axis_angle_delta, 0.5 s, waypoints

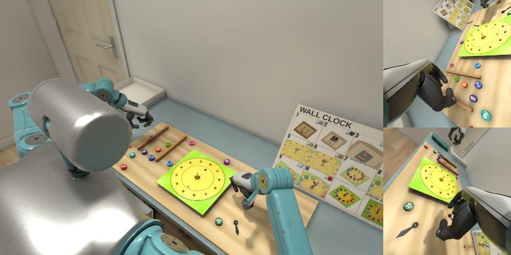R 464 -203 92, 0 0 -100, 42 91 1, 21, tips 16 22 106, 17 72 107, 6 44 74. L 471 287 151, 0 0 -100, -81 58 0, 8, tips 18 -31 107, 18 -63 108, 6 -44 74. Base. Camera -8 -421 801, 58 52 -62, 64 -77 -4

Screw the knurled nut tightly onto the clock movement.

right position: -1.2 -15.8 -3.2; rotation: -0.74 0.67 -0.08 0.3; gripper: 2.2; thumb: 0.0 0.0 0.0; index: -0.1 0.0 0.0; middle: -0.1 0.0 0.0
left position: 0.0 0.0 0.0; rotation: 0.99 0.08 0.09 0.1; thumb: 0.0 0.0 0.0; index: 0.0 0.0 0.0; middle: 0.0 0.0 0.0
